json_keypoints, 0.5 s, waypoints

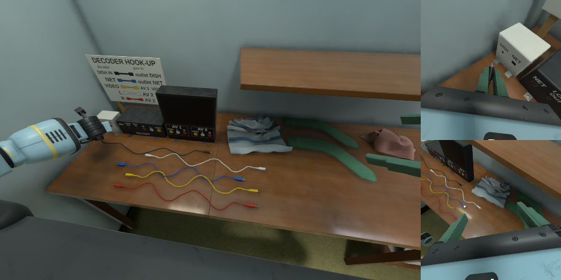R 407 -308 365, 69 40 -60, 68 -65 34, 110. L 587 626 81, 48 62 -63, 70 -70 -15, 11. Base. Head 9 47. Camera 166 12 566, 68 10 -73, 15 -99 0
{"right": {"points": [324.3, -356.2, 437.1, 363.3, -265.4, 343.0, 451.2, -350.4, 387.3]}, "left": {"points": [529.8, 552.3, 156.3, 597.8, 615.4, 78.6, 576.0, 637.0, 83.3]}, "base": [0.0, 0.0, 0.000], "head": [0.151, 0.819]}

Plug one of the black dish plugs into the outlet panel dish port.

{"right": {"points": [324.3, -356.2, 437.1, 363.4, -265.5, 342.9, 451.3, -350.4, 387.2]}, "left": {"points": [513.1, 591.0, 156.6, 594.3, 633.9, 78.8, 586.5, 651.8, 83.1]}, "base": [0.1, -0.4, 0.000]}
